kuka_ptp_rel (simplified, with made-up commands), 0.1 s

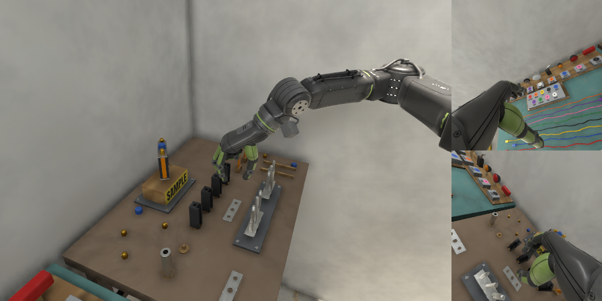R joints 82 88 -85 119 72 -53 29, 439 -371 169, 2 1 -100, 99 14 2, 36, tips 15 21 124, 24 72 126, 6 72 125, -10 40 66, -21 39 60. L joints 86 54 -44 97 69 -103 31, 512 320 382, 0 0 -100, -100 0 0, 96, tips 15 12 123, 21 -106 124, 4 -106 125, -13 -107 122, -28 -104 102. Torso joints 438. Base. Camera 401 137 547, 11 -85 -52, -99 -14 3

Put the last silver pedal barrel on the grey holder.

R: PTP_REL {A1 1.17, A2 -3.90, A3 -1.42, A4 -1.25, A5 -1.42, A6 -0.81, A7 1.97}
L: PTP_REL {A1 -0.11, A2 0.07, A3 0.01, A4 0.11, A5 0.00, A6 0.07, A7 0.04}
